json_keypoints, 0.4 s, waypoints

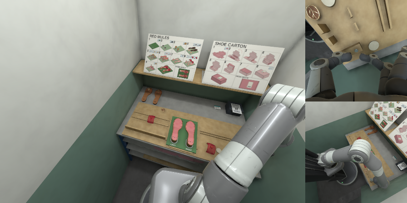R 386 -439 868, 0 0 -100, 78 -63 0, 19, tips 0 -23 158, 30 125 157, 0 19 160, -30 125 157. Base. Camera 19 168 1709, 67 10 -73, 15 -99 0
{"arm": {"points": [386.6, -439.0, 988.1, 371.2, -426.6, 868.1, 401.8, -451.4, 868.0], "thumb": [0.0, -23.5, 158.0], "index": [30.3, 124.6, 157.1], "middle": [0.0, 19.2, 160.0], "ring": [-30.3, 124.7, 156.6]}, "base": [0.0, 0.0, 0.000]}

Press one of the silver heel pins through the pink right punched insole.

{"arm": {"points": [388.5, -440.8, 959.0, 371.9, -431.7, 839.1, 404.6, -449.8, 839.0], "thumb": [0.0, -22.5, 157.0], "index": [30.3, 124.7, 156.7], "middle": [0.0, 19.3, 159.8], "ring": [-30.3, 123.8, 156.8]}}
